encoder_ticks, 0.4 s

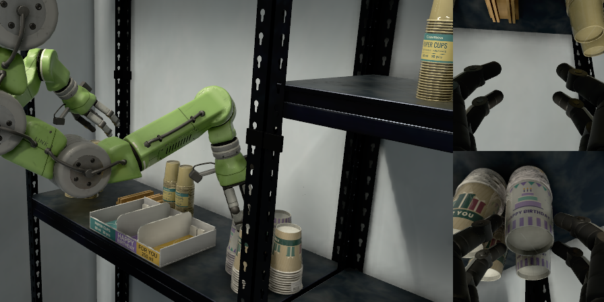R joints 13 -16 61 67 131 119 78, 523 -337 798, 23 -21 -95, 68 73 0, 54, tips 18 -35 147, 18 35 147, -18 35 147, -18 -35 147. L joints 2 -26 53 101 152 97 58, 559 202 905, 72 -1 -70, 2 100 0, 59, tips 18 38 147, 18 -37 147, -18 -38 147, -18 38 147. Torso joints 625. Base. Camera -327 -954 1215, 76 60 -25, 63 -77 5
2192,1869,2738,2815,3534,3402,2932,54,18,-35,147,18,35,147,-18,35,147,-18,-35,147,2067,1749,2646,3196,3781,3157,2710,59,18,38,147,18,-37,147,-18,-38,147,-18,38,147,625,0,0,2048

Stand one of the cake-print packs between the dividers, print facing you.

2192,1869,2738,2816,3534,3402,2933,42,18,-28,147,18,29,147,-18,29,147,-18,-29,147,2066,1749,2646,3196,3781,3157,2710,59,18,38,147,18,-38,147,-18,-38,147,-18,38,147,625,0,0,2048
